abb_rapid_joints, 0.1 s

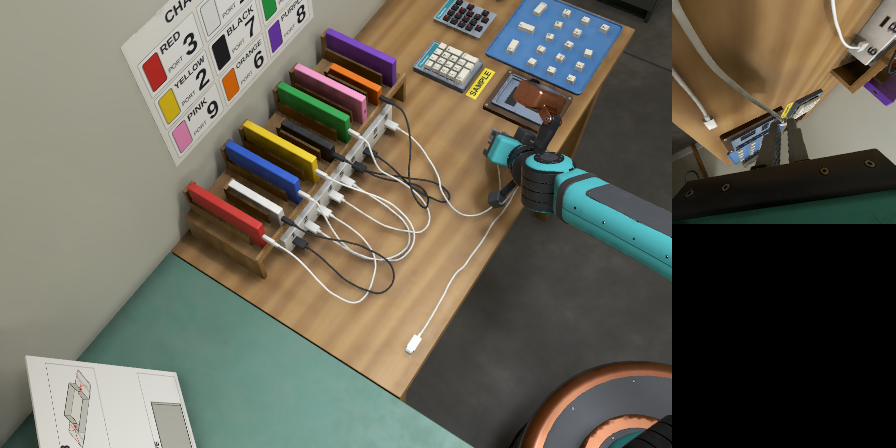R joints 28 -9 129 105 -16 -64, 588 -344 74, 58 -61 -55, 81 39 43, 11. Camera 380 472 1199, 30 -39 -87, -86 -51 -6
MoveAbsJ [27.6,-9.0,129.2,105.1,-16.1,-64.1], vmax, fine, tool0;
g_MoveTo 10.9;

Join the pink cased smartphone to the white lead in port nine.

MoveAbsJ [29.6,-9.3,129.2,110.2,-5.3,-66.3], vmax, fine, tool0;
g_MoveTo 0.0;
